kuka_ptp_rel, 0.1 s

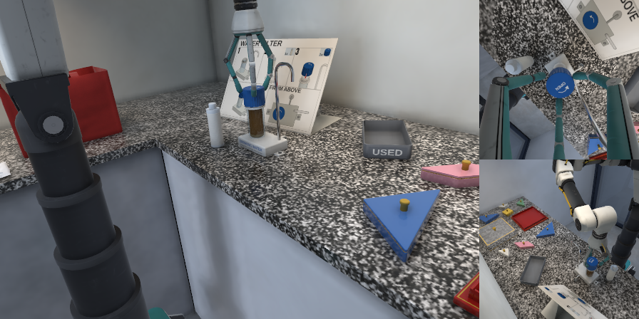R joints 96 22 -108 88 -84 74 -50, 513 2 168, 0 0 -100, 41 -91 0, 64, tips 0 -38 199, 33 20 199, -33 19 199. Torso joints 485. Base. Camera -75 -712 377, 54 74 -41, 78 -62 -10

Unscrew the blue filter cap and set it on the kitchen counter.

PTP_REL {A1 0.61, A2 -0.19, A3 -0.79, A4 -0.20, A5 0.75, A6 -0.51, A7 11.55}
GRIP(65.5)
SET_torso({t1 -1.2})
